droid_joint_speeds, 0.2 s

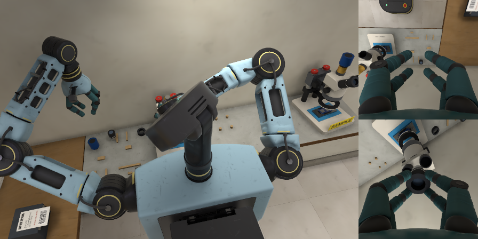R joints 125 11 -91 122 82 -92 51, 381 36 1190, 68 0 -73, 37 87 34, 21, tips 19 -18 130, 19 18 130, -19 18 130, -19 -19 130. L joints 146 61 -109 99 122 -116 -48, 384 305 1293, 0 0 -100, -1 100 0, 20, tips 18 18 131, 19 -18 131, -19 -18 131, -19 18 131. Torso joints 756. Base. Camera -284 71 1875, 68 -7 -73, -18 -98 -8

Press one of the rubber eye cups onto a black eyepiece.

[-0.09, -0.17, -0.15, -0.16, -0.19, 0.09, 0.02, 0.95, 0.000, 0.000, 0.000, 0.000, 0.000, 0.000, 0.000, 0.000, 0.000, 0.000, 0.000, 0.000, 0.00, -0.01, 0.00, 0.00, 0.00, 0.00, 0.01, 0.82, 0.000, 0.000, 0.000, 0.000, 0.000, 0.000, 0.000, 0.000, 0.000, 0.000, 0.000, 0.000, 0.000, 0.000, 0.000, 0.00]
